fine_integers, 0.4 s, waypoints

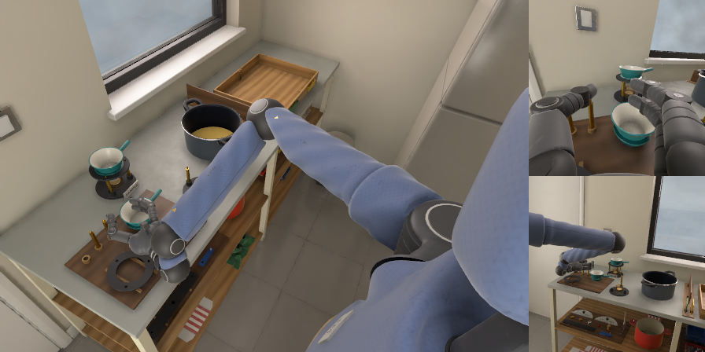R 825 -92 1012, 99 -15 -1, -15 -99 -1, 53, tips 0 -45 177, 15 31 178, -15 31 178. Base. Camera 178 181 1825, 36 -59 -72, -80 -59 8
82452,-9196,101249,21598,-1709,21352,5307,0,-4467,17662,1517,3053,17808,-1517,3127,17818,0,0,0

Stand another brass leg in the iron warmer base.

82375,-2705,98920,22209,-770,21651,3095,0,-2979,17616,1517,2373,17755,-1517,2403,17768,-2,1,1
